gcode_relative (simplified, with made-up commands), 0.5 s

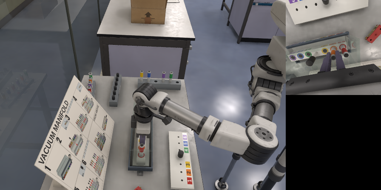R 723 172 105, 1 -1 -100, 0 100 -1, 15. Base. Camera 724 775 827, 1 -77 -64, -100 -3 3

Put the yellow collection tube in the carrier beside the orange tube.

G91 G1 X-0.3 Y-0.2 Z3.6 A0.0 B0.0 C0.0 S29.7
